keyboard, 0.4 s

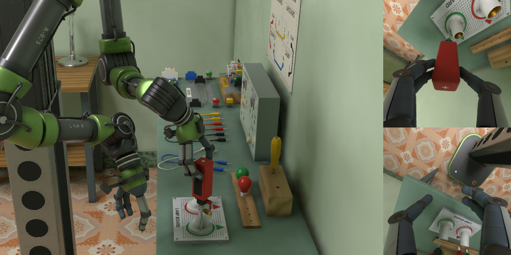R -138 791 1145, 0 100 0, -62 0 78, 56, tips 0 -37 145, 12 36 146, -12 36 147. L 38 693 1228, 29 92 -25, 62 2 78, 35, tips 0 26 144, 12 -27 147, -12 -26 146. Base. Camera 906, 1 42 91, 100 -1 0

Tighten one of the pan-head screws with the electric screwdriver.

L> x15
